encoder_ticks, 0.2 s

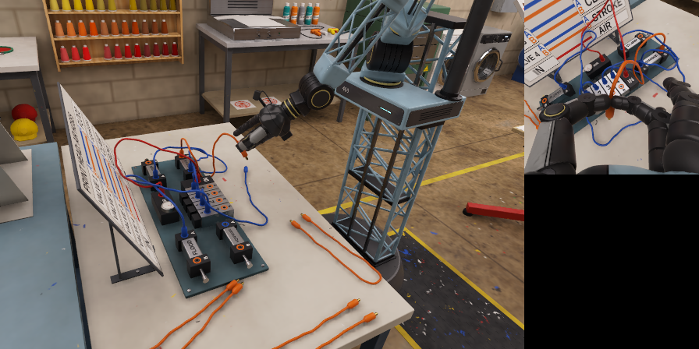R joints -54 40 -40 133 38 -21 123, 696 72 215, 67 -31 -67, -59 -77 -23, 0, tips 0 -13 158, 30 94 176, 0 8 160, -30 95 176. Torso joints 639. Base. Camera 1157 931 746, -46 -71 -54, -87 49 8
1430,2504,1596,3556,2479,1805,3442,0,0,-13,158,30,94,176,0,8,160,-30,95,176,639,0,0,2048

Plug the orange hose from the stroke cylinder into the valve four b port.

1406,2609,1595,3528,2632,1657,3339,0,0,-2,151,30,94,176,0,-10,148,-30,95,176,640,0,0,2048
